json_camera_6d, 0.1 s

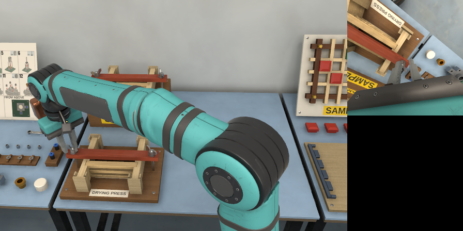R -313 91 957, 2 78 63, -73 44 -52, 22. Camera 802, -2 -78 -63
{"arm": {"position": [-0.313, 0.091, 0.957], "rotation": [0.685, 0.444, -0.577, -0.728, 0.442, -0.524], "gripper": 0.022}}

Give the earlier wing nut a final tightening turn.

{"arm": {"position": [-0.316, 0.093, 0.959], "rotation": [0.687, 0.446, -0.574, -0.727, 0.439, -0.528], "gripper": 0.022}}
